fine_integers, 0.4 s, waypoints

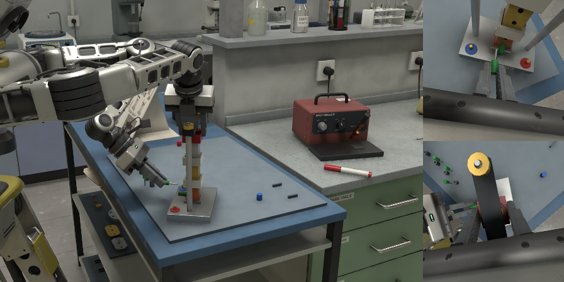R 503 62 222, 2 38 -92, 100 -5 0, 44. L 417 78 76, 72 -2 -70, -1 -100 1, 10. Base. Camera 627 -1059 607, -6 94 -34, 100 7 0
50296,6223,22207,-20645,-19537,-4070,4375,41697,7844,7568,28779,-90,12195,1022,0,0,0

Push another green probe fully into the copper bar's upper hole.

50300,6300,21608,-20613,-19716,-3985,3491,42180,6675,7168,27958,-493,13640,630,-1,-4,-2
